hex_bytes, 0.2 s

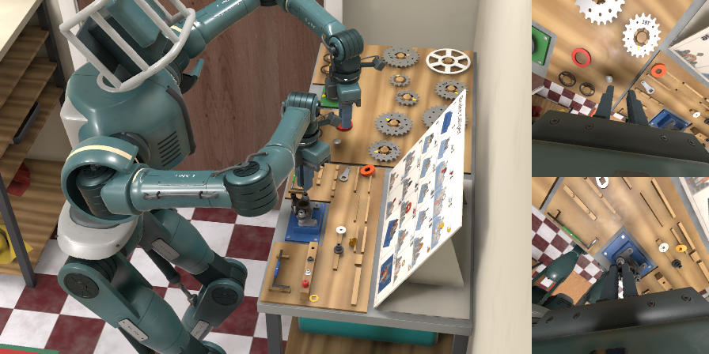R 20 1328 1452, 0 100 -1, 76 -1 -65, 9. L 122 1316 1657, -1 100 0, 16 0 -99, 24. Base. Camera 1428, -3 67 74, 100 5 0

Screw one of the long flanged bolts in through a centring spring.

7F880682D800800800FFF800800800800800800C86800800800
